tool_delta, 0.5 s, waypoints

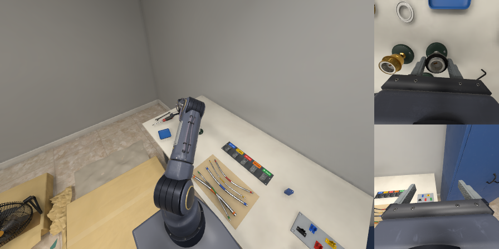R 451 231 -242, 78 37 51, 57 -9 -82, 110. L -27 730 708, 1 100 0, -28 0 96, 54. Base. Head 55 45. Camera 799, 0 71 71, 100 0 0

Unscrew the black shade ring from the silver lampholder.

R500500500500500500500 L500500500500500363492 B500500500 E500500
